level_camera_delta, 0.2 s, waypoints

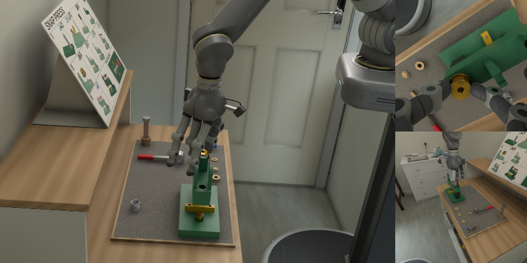R 60 619 1096, 0 100 0, -57 0 -82, 24, tips 0 -26 175, 30 95 176, 0 22 178, -30 94 176. Camera 1546, 3 46 89, 100 -7 0

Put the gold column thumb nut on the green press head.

R500503500500499500486t500518493i500500500m500472488r500500500
